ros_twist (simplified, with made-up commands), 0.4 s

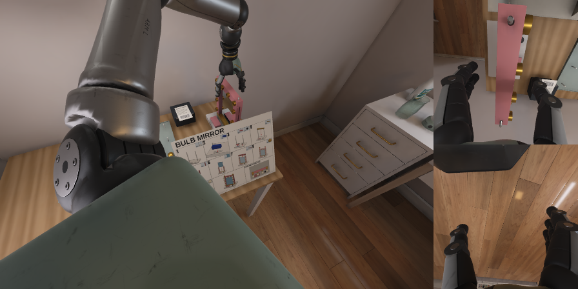R 92 -350 370, 0 -12 -99, 100 4 -1, 126, tips 0 -79 143, 23 77 145, 0 78 144, -23 78 145. L 585 518 1029, 4 -1 -100, -95 30 -4, 98, tips 0 58 150, 23 -58 151, 0 -57 151, -23 -86 140. Base. Head 49 53. Camera 103 57 1486, 40 45 -80, 75 -66 0

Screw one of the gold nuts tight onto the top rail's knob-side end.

right_twist: {linear: {x: 0.000, y: 0.000, z: 0.000}, angular: {x: 0.00, y: 0.00, z: 0.00}}
right_gripper: {position: 0.126}
right_thumb: {thumb_x: 0.000, thumb_y: 0.000, thumb_z: 0.000}
right_index: {index_x: 0.000, index_y: 0.000, index_z: 0.000}
right_middle: {middle_x: 0.000, middle_y: 0.000, middle_z: 0.000}
right_ring: {ring_x: 0.000, ring_y: 0.000, ring_z: 0.000}
left_twist: {linear: {x: -0.001, y: -0.001, z: 0.002}, angular: {x: 0.00, y: 0.00, z: 0.00}}
left_gripper: {position: 0.126}
left_thumb: {thumb_x: 0.000, thumb_y: 0.003, thumb_z: -0.002}
left_index: {index_x: 0.000, index_y: -0.012, index_z: -0.004}
left_middle: {middle_x: 0.000, middle_y: -0.015, middle_z: -0.006}
left_ring: {ring_x: 0.000, ring_y: -0.006, ring_z: -0.003}
cmd_vel: {linear: {x: 0.000, y: 0.000}, angular: {z: 0.000}}
head: {pan: 0.00, tilt: 0.00}
